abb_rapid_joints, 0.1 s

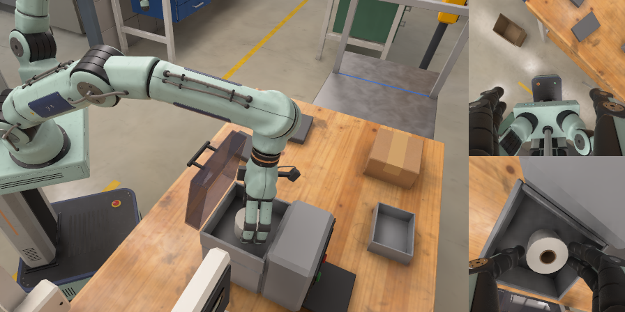R joints 27 42 -8 47 -54 102 43, 575 -676 152, -16 -12 -98, -26 -95 16, 79, tips 0 -52 176, 15 49 178, -15 49 178. L joints -45 26 1 63 -65 134 85, 450 -22 466, 0 0 -100, 0 -100 0, 152, tips 0 92 177, 15 -91 178, -15 -91 178. Torso joints 510. Camera 375 -1102 805, 25 68 -69, 95 -31 3
T_ROB_R: MoveAbsJ [27.1,41.8,-7.9,47.3,-54.3,102.3,43.5], vmax, fine, tool0;
T_ROB_R: g_MoveTo 79.2;
T_ROB_R: Set_thumb [0.0,-52.4,176.4];
T_ROB_R: Set_index [15.2,49.2,177.9];
T_ROB_R: Set_middle [-15.2,49.3,178.0];
T_ROB_L: MoveAbsJ [-45.4,25.9,1.3,62.7,-64.5,134.2,84.6], vmax, fine, tool0;
T_ROB_L: g_MoveTo 152.3;
T_ROB_L: Set_thumb [0.0,92.1,176.5];
T_ROB_L: Set_index [15.2,-90.6,178.0];
T_ROB_L: Set_middle [-15.2,-90.6,178.0];
Set_torso [510.1];

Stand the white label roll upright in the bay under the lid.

T_ROB_R: MoveAbsJ [26.2,41.2,-8.4,45.5,-54.8,104.8,41.8], vmax, fine, tool0;
T_ROB_R: g_MoveTo 89.9;
T_ROB_R: Set_thumb [0.0,-57.4,176.4];
T_ROB_R: Set_index [15.2,55.0,177.9];
T_ROB_R: Set_middle [-15.2,54.9,178.0];
T_ROB_L: MoveAbsJ [-45.4,25.8,1.3,62.8,-64.5,134.1,84.7], vmax, fine, tool0;
